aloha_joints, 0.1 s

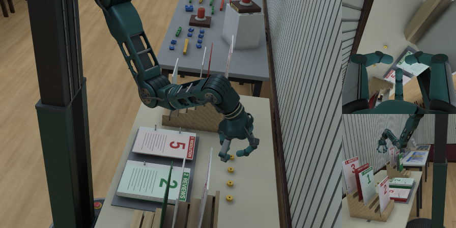R joints 36 32 92 25 -92 148, 514 -251 1072, 0 1 -100, -100 -10 0, 30, tips 0 -23 136, 20 12 136, -20 12 136. Torso joints 819. Base. Camera 445 -1264 1900, -10 82 -57, 99 16 6
[0.622, 0.560, 1.614, 0.443, -1.609, 2.576, 0.20, 0.000, -0.023, 0.136, 0.020, 0.012, 0.136, -0.020, 0.012, 0.136, 0.819, 0.000, 0.000, 0.000]

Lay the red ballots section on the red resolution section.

[0.756, 0.599, 1.695, 0.597, -1.630, 2.551, 0.20, 0.000, -0.024, 0.136, 0.020, 0.012, 0.136, -0.020, 0.012, 0.136, 0.819, 0.000, 0.000, 0.000]
